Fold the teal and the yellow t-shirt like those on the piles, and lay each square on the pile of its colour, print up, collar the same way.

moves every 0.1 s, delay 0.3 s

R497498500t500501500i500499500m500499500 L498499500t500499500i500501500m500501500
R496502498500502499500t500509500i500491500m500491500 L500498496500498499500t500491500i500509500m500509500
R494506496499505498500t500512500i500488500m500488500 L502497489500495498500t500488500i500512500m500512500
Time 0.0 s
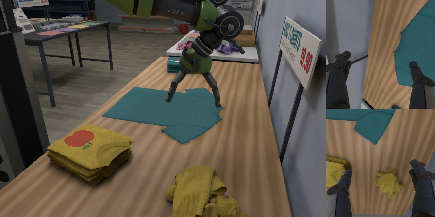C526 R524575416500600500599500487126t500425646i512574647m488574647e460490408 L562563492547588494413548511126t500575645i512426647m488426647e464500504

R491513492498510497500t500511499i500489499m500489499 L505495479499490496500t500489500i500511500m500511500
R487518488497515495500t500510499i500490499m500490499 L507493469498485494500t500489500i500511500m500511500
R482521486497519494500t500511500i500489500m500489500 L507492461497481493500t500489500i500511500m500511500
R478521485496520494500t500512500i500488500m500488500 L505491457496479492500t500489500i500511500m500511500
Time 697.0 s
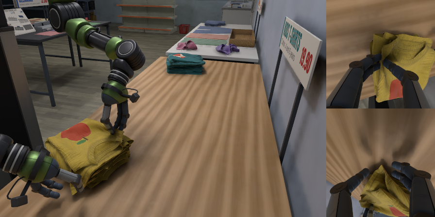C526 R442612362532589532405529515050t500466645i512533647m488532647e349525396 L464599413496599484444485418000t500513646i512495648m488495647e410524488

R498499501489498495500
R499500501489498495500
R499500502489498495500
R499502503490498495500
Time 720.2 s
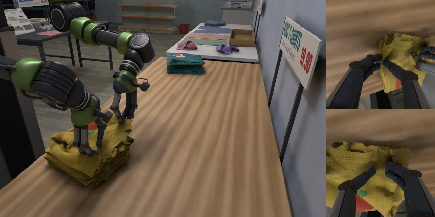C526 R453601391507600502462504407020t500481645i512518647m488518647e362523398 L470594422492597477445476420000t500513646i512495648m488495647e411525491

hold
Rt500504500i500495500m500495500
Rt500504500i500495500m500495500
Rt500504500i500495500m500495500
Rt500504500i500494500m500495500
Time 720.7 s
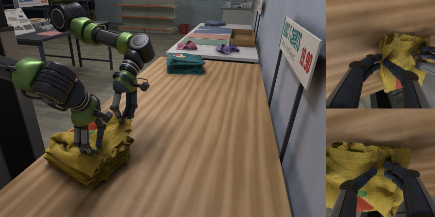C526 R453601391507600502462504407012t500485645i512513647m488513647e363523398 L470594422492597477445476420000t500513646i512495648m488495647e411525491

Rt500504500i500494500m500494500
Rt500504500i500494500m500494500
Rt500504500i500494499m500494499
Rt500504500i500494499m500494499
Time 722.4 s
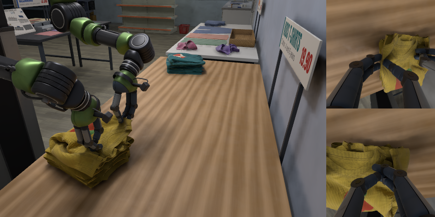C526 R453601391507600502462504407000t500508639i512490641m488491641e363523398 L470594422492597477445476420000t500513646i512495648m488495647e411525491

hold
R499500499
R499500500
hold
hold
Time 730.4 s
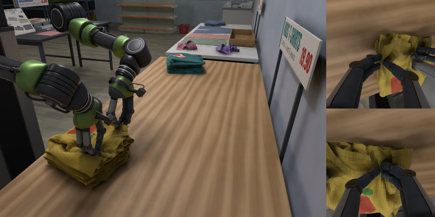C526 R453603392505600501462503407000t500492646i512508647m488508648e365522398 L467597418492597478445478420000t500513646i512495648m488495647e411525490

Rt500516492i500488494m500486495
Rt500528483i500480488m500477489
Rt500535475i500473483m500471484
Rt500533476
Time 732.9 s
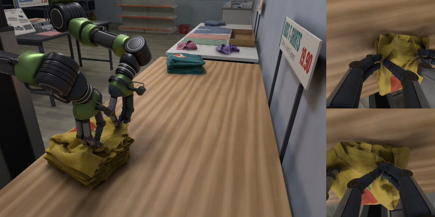C526 R453596393505600502462503408000t500496645i512503646m488507647e362523399 L467596418492597478445478420000t500513646i512495648m488495647e410525490

R496492500
R497495500 L499498501
hold
hold
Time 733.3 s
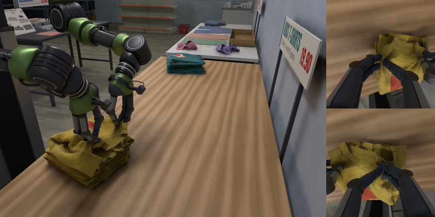C526 R452592393508600502460505409000t500496645i512503646m488507647e359524399 L467595418492597478445478420000t500513646i512495648m488495647e410525490

hold
R499499499 L499500499
R498498497501501500500 L498500498
R496498495 L497500496501500499500
R495498492501502499500 L497500496
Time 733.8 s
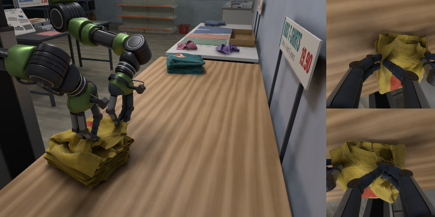C526 R452592393508600503460506409000t500496645i512503646m488507647e358524400 L467595418492597478445478420000t500513646i512495648m488495647e410525490

R495498491501502499500 L496501495
R495498490501502499500 L496501495501500499500
R495499490501502499500 L496501495
R494500490501502499500 L496501495501500499500
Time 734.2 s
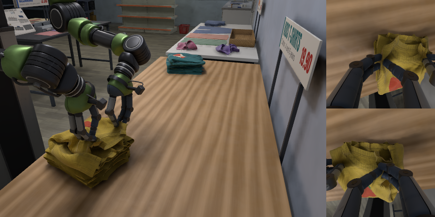C526 R451591391508600504458507410000t500496645i512503646m488506647e357524399 L467595417493598479445479419000t500513646i512495648m488495647e410525490

R495501490501502499500 L497501495
R495502490502502500500 L497502495501500500500
R496503491502502500500 L497502496501500500500
R496504491502502499500 L497503497
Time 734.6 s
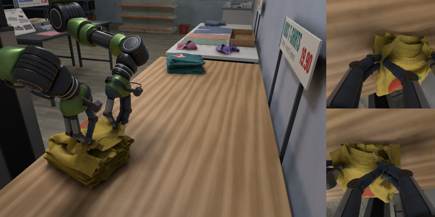C526 R450591387510599505456509411000t500496645i512503646m488506647e356524399 L466596415494598480445480419000t500513646i512495648m488495647e410525489

R497505491501502499500 L498503498
R497506492502502499500 L498504498
R497507493502502499500 L499504499
R498508494502502499500 L499504499
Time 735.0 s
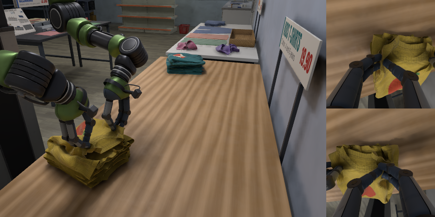C526 R449593384510599507454511412000t500496645i512503646m488506647e356524398 L465597414494598481445481419000t500513646i512495648m488495647e411524489

R499509496502502499500 L499504500
R499510497 L499505500499500500500
R499510498502501499500 L499505500
R499510499502501498500 L499505500
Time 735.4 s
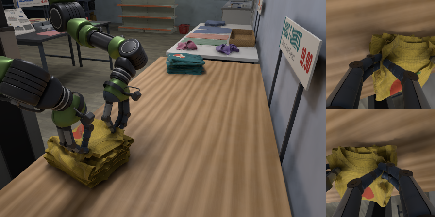C526 R448595382511599509452514413000t500496645i512503646m488506647e357524397 L465598413494598481445481419000t500513646i512495648m488495647e411524488

R499508500 L499504500499500500500
R499507500501501499500 L499503501
L499502501
hold
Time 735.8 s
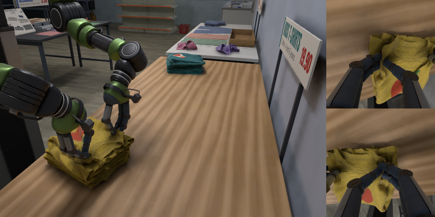C526 R448599381513599511451516414000t500496645i512503646m488506647e357524396 L465600413494598480445480419000t500513646i512495648m488495647e411524488

R499500501
hold
hold
R500499500 L501499501501500500500t500467480i500525485m500523486
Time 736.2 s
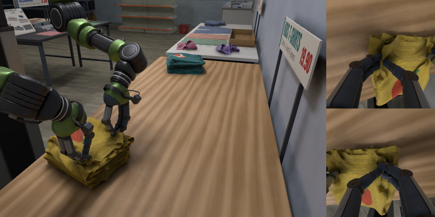C526 R448600382513598512451517414000t500496645i512503646m488506647e357524396 L465601413494598480445480419000t500513646i512495648m488495647e412524488

L502499501502500499500t500482490i500510492m500509493
R501499499 L503499501503500498500t500500498i500492498m500492499
L503500502503499498500t500508500i500486499m500487500
R501500499 L503500503503499498500t500510501i500486501m500487501
L503500503504500498500t500509501i500490501
L503499504504500497500t500505500i500497500m500497500
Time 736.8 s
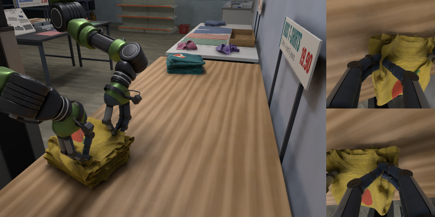C526 R449600381513598512451517414000t500496645i512503646m488506647e358524396 L465600413495598482444482419005t500513645i512491646m488491646e412524487

R500499500 L503499504504500497500t500500499
L503499504504500497500t500498500
L503500504504500497500t500497500
L503499504505500497500t500497500
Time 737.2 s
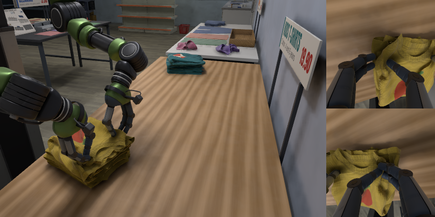C526 R449600381513598512451517414000t500496645i512503646m488506647e358524396 L467601414497599486444487418026t500523646i512480646m488480646e412524487

L503500504505500497500
L503500504504500497500t500497499
L503500505504500498500t500496499
L503500505503500498500
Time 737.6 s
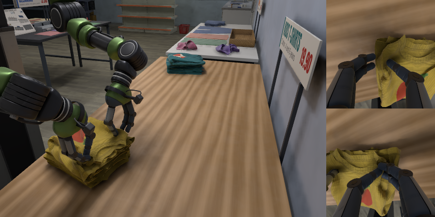C526 R449600381513598512451517414000t500496645i512503646m488506647e358524396 L468601415500600491444493417024t500522646i512481646m488481646e412524487

L502499505
L502497505t500495499
L502495506499500500500
L502492506498501500500
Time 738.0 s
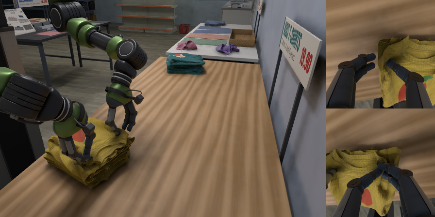C526 R449600381513598512451517414000t500496645i512503646m488506647e358524396 L469601416503600495444497417024t500522646i512481646m488481646e412524487

L502489505496502500500t500494498
L502487505495502500500t500493498
L501486505495503500500t500492498
L500485506494503500500
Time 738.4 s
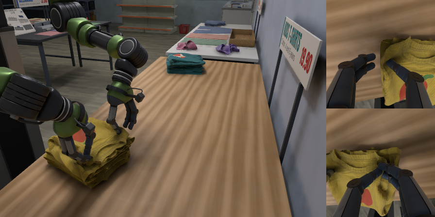C526 R449600381513598512451517414000t500496645i512503646m488506647e358524396 L470599418503600494444496418025t500523646i512481646m488481646e411524488

L499485507493503500500
Ri500477486 L498484507491504500500t500491497
L497483508490504500500t500490497
L497481508489505499500
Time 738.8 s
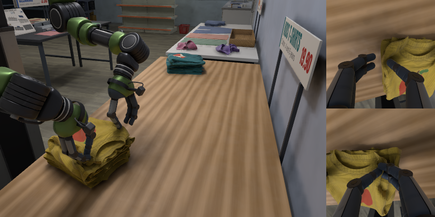C526 R449600381513598512451517415000t500496645i512503646m488506647e358524396 L470595419502599488441491420025t500523646i512481646m488481646e410525490

L496481508489504499500
L497485505491503499500t500503500
L497492503495502500500t500506501
hold
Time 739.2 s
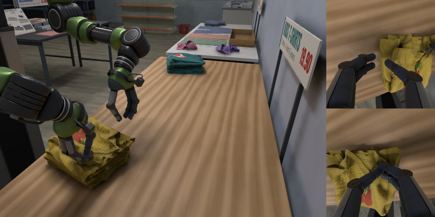C526 R449600381513598512451517414000t500496644i512503645m488505647e358524396 L470589421502597476437483424017t500514644i512481646m488481646e406525493

Lt500503501
hold
hold
R499499501t500527481i500480488m500477486
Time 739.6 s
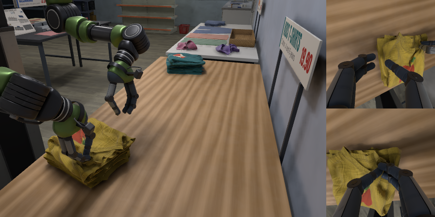C526 R449600381513598512451517414000t500496644i512503645m488505647e358524396 L469587422502596470436479427021t500519645i512481646m488481646e405526494

R500499502t500511492i500493495m500490494
R500498503499500500500t500492499i500509500m500507499
R501498503t500485501i500515501m500512500
R501498504499500501500t500483502i500516502m500514501
R501498504499500501500t500489502m500509501
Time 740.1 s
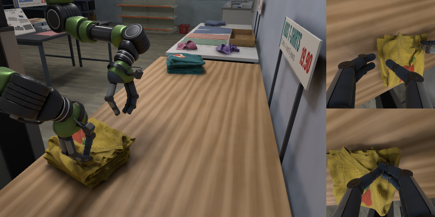C526 R449600381513598512451517414000t500496644i512503645m488506646e358524396 L469587421502596471435479427022t500520645i512481646m488481646e405526494

R501497504498500501500t500497501i500504501m500503501
R501497503498500501500
R501497503498500501500i500499500
R501496502498500501500
